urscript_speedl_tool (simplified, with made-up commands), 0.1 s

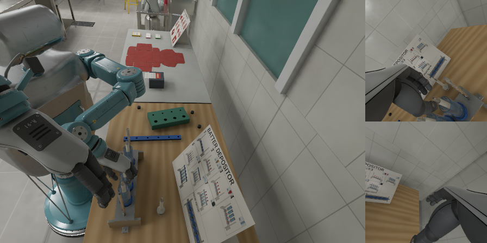R -141 314 169, 0 100 0, 91 0 -41, 96, tips 15 -12 123, 21 106 124, 4 106 125. L -139 613 345, 3 100 3, -100 3 6, 25, tips 15 -27 125, 24 -67 125, 7 -67 125. Base. Camera 856, 8 69 72, 99 -11 0

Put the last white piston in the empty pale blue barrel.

right: speedl(in_tool([0.000, 0.000, 0.000, 0.00, 0.00, 0.00]), a=5)
right: rq_move(0)
right: set_thumb([0.000, 0.000, 0.000])
right: set_index([0.000, 0.000, 0.000])
right: set_middle([0.000, 0.000, 0.000])
left: speedl(in_tool([0.013, -0.118, -0.071, -0.03, 0.08, -0.15]), a=5)
left: rq_move(182)
left: set_thumb([0.000, 0.000, 0.000])
left: set_index([0.000, 0.000, 0.000])
left: set_middle([0.000, 0.000, 0.000])
set_base([0.000, 0.000, 0.00])
